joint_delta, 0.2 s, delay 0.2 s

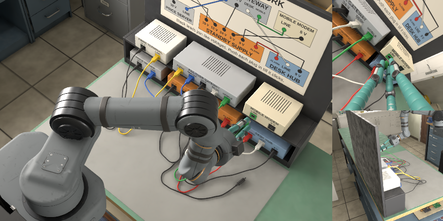R joints -23 81 72 113 99 86 -119, 643 -192 161, 94 0 -34, 34 0 94, 16. Torso joints 915. Base. Camera -143 -462 1257, 48 36 -80, 63 -77 4

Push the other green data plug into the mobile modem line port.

R502479499486518491517484 B500500500
